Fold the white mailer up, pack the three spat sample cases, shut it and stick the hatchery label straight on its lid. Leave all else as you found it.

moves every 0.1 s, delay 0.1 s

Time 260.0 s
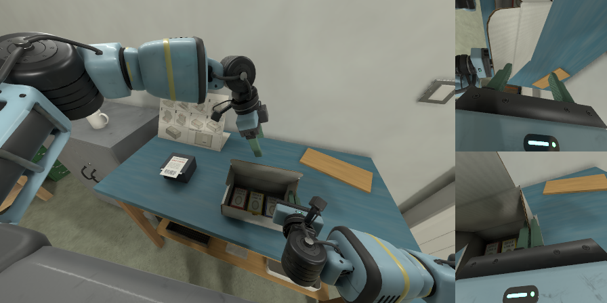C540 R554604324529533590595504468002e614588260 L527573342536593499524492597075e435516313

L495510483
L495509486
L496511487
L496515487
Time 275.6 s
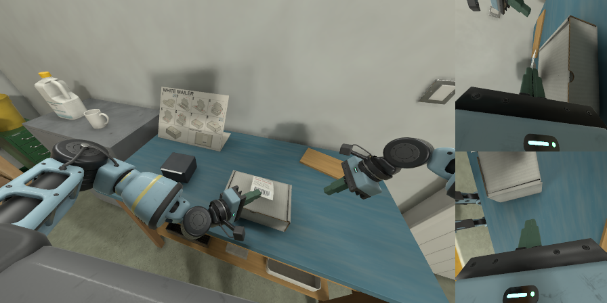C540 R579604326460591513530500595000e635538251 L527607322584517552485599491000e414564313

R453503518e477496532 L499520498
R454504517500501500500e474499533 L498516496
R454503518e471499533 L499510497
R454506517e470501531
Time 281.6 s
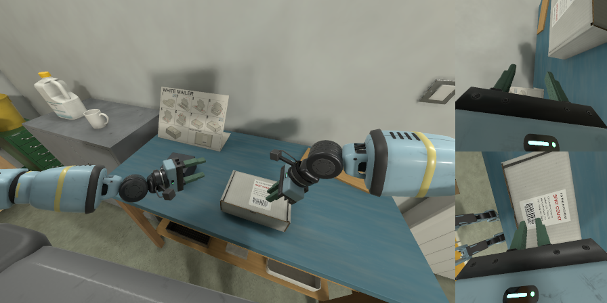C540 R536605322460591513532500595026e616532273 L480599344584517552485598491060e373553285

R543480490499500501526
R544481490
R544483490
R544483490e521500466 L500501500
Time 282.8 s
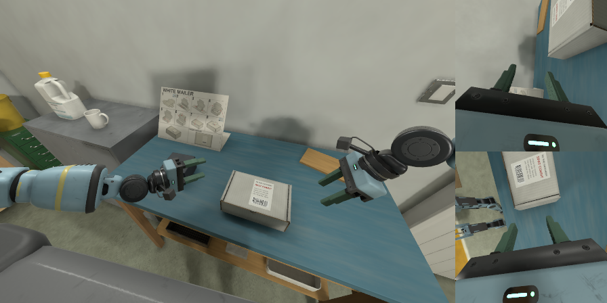C540 R568591315460591513532500595059e636530246 L480599344584518552485598491060e373553286

hold
hold
R500501500
hold
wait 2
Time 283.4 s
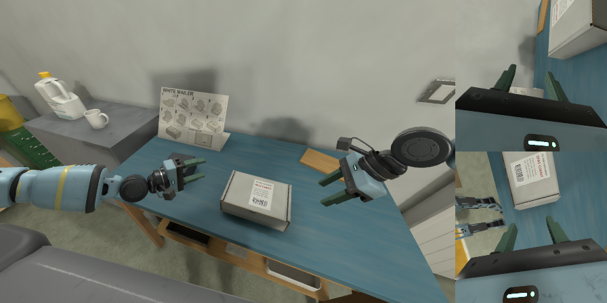C540 R568592315460591513532501595059e636530246 L480599344584518552485598491060e373553286

hold
hold
hold
hold
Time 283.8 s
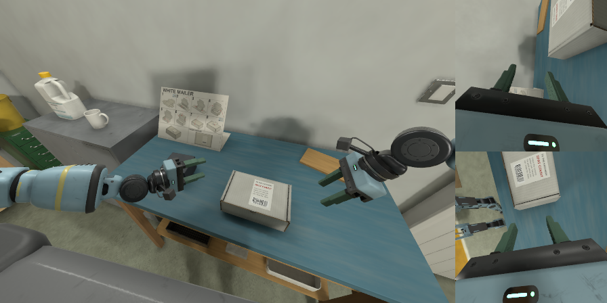C540 R568592315460591513532501595059e636530246 L480599344584518552485598491060e373553286

hold
hold
hold
hold
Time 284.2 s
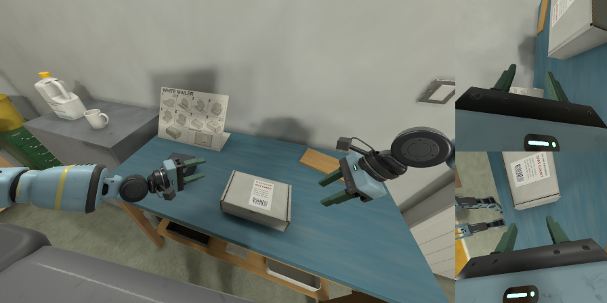C540 R568592315460591513532501595059e636530246 L480599344584518552485598491060e373553286

done
